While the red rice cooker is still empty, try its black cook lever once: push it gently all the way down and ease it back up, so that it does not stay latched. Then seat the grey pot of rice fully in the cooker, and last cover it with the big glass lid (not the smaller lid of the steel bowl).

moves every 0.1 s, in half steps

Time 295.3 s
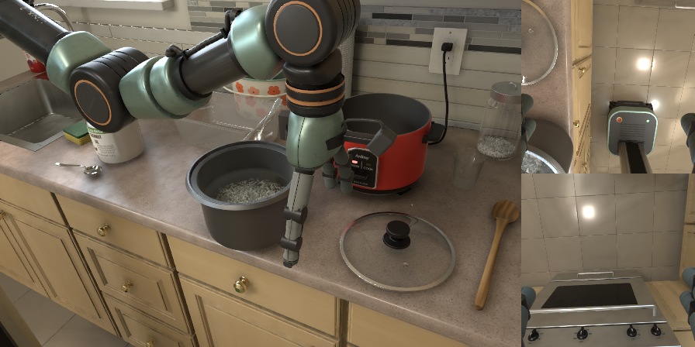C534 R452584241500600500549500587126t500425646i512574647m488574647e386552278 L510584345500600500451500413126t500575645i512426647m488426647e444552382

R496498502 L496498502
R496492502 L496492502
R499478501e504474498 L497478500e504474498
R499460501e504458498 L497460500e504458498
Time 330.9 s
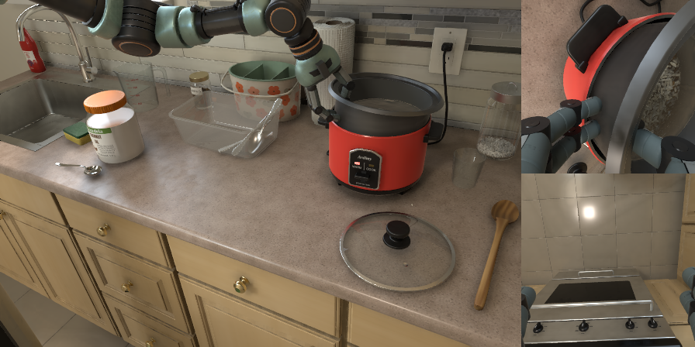C534 R453573242500600500549500587126t500425646i512574647m488574647e386542278 L532598443541591509587458526002t500506644i512487648m488487647e431551460

L496502499t500496499i500505499m500505499
L491500498t500501500i500499500m500499500
Lt500503500i500497500m500498500
Lt500504500i500497500m500498499
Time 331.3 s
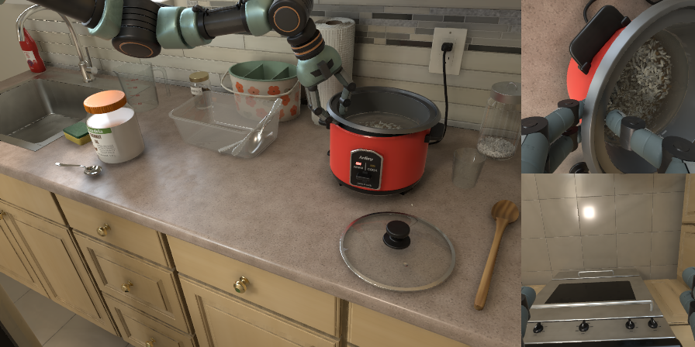C534 R452573242500600500549500587126t500425646i512574647m488574647e386542278 L532598443539592508588460526007t500507644i512484648m488483648e432551459

Lt500505500i500496500m500498499
Lm500498499
Li500496500
Lt500505500i500494500m500496499
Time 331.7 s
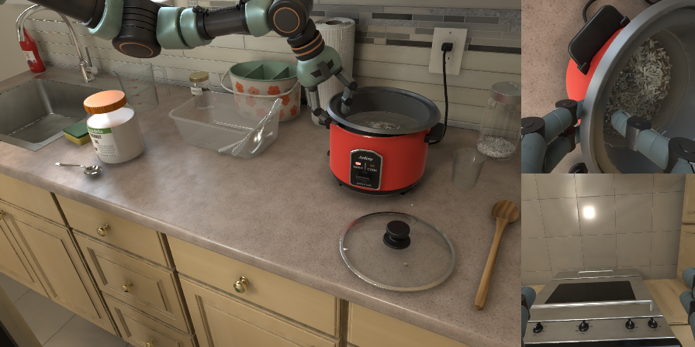C534 R452573242500600500549500587126t500425646i512574647m488574647e386542278 L532599443539592509588460526012t500512644i512484647m488482647e431551459

L490494499t500506501i500494500
Lt500506501i500494500
Li500495500
Lt500505501i500493500m500496500
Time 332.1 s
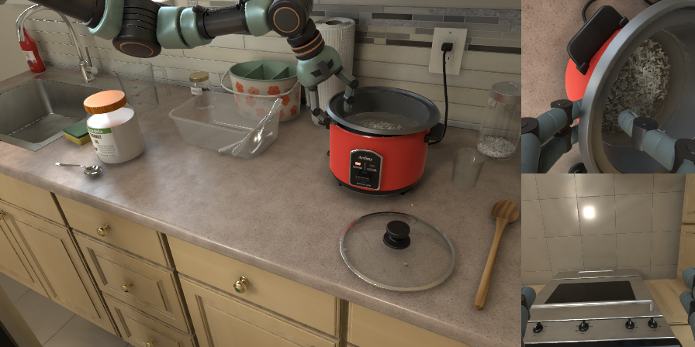C534 R452573242500600500549500587126t500425646i512574647m488574647e386542278 L532598443539592509588460526021t500518645i512480646m488479646e431551459

L489496498t500504500m500496500
L489496498500500503500t500506500i500491500m500493500
L489500498m500493500
L489502498t500505500i500490500m500491500
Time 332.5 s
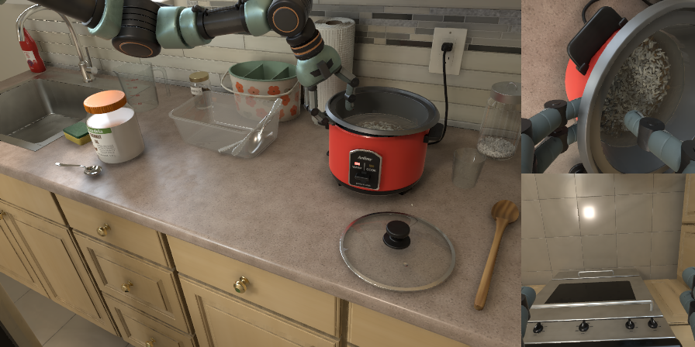C534 R452573242500600500549500587126t500425646i512574647m488574647e386542278 L532598443539591509588460526031t500524645i512476645m488476646e431551459

L489508498t500504500i500490501m500490500
L487510499t500506500i500487501m500487501
L486512498i500486502m500486501
L486514498t500505500i500483502m500483502
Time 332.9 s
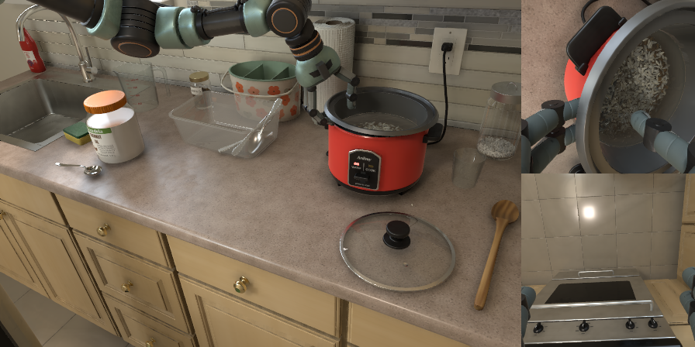C534 R452573242500600500549500587126t500425646i512574647m488574647e386542278 L531599443540591509587459526038t500530645i512475644m488475644e431551459

L481512497t500504500i500481503m500481502
L477508496t500504500i500478503m500478502
L483494498t500505500i500487501m500482500
L490478499t500506500i500500499m500499500
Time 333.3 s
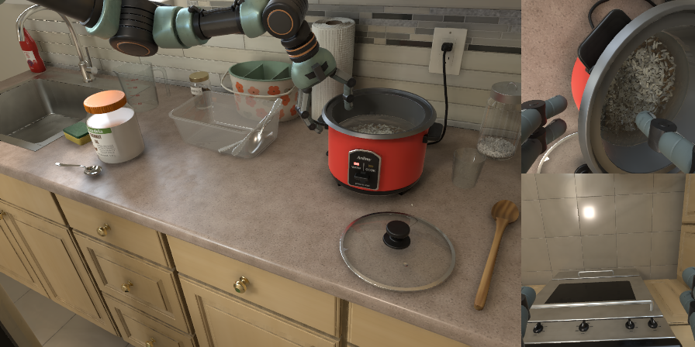C534 R452573242500600500549500587126t500425646i512574647m488574647e386541278 L529599443539592509588461526063t500535645i512455647m488453646e430551461

L491462495497496500500t500505500i500506499m500507500
L494448489496492499500i500500499m500501500
L496442480493486499500t500503500i500503500m500505500
L501446469489478501500
